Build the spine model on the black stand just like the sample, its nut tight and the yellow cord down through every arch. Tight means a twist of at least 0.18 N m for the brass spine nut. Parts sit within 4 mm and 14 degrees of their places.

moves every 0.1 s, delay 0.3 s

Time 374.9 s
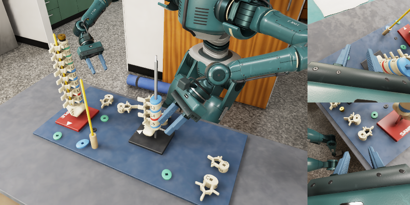C537 R440647501542569442419500442049e449583596 L509627384435569469457500590042e617572406

L508510486500481500500
L508510487500481500500
L509510488500481500500
L510510489499481500500e485500496
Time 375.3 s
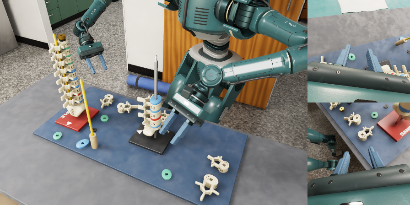C537 R440647501542569442419500442049e449583596 L512632378446570453434500575042e613573404

L511510489499481500500e485499496
L511510490500481500500
L512510491500481500500
L512509492500481500500
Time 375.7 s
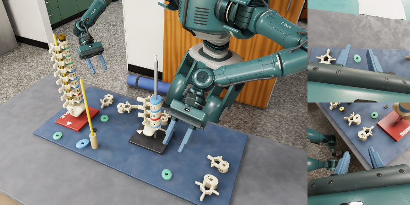C537 R440647501542569442419500442049e449583596 L516636373462569439415500553042e607573402

L513509492500481500500
L513510493500481500500
L513510494500481499500
L513509495500481499500e483502498
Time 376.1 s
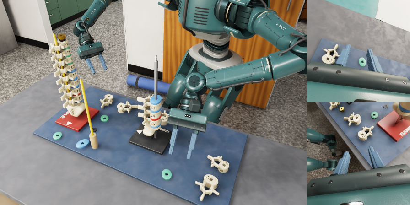C537 R440647501542569442419500442049e449583596 L521640369480569431404500527042e601575401

L514509496500481500500e484500498
L514509496500481500500e486502499
L514509497500482500500
L514509498500482500500
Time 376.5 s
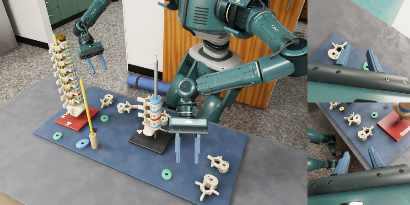C537 R440647501542569442419500442049e449583596 L527644367502569428400500498042e594576400

L515510498500481500500
L514509498500481500500
L514509499500481500500
L514509500500481499500
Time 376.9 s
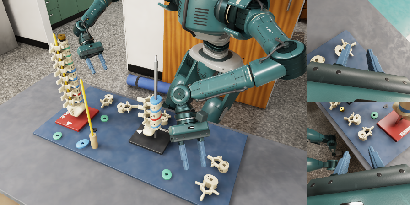C537 R440647501542569442419500442049e449583596 L533648366521570431405500470042e589579400

L514509501500481499500
L513509501500481500500
L513509501500482500500
L514509502500482500500
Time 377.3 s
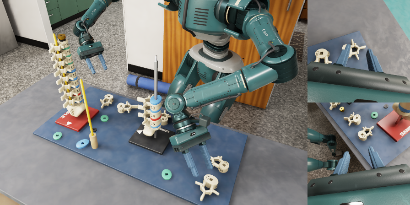C537 R440647501542569442419500442049e449583596 L540652366541569441417500444042e584582401

L513508503500483500500
L510507503500486500500
L506504501500490500500
Le495498500
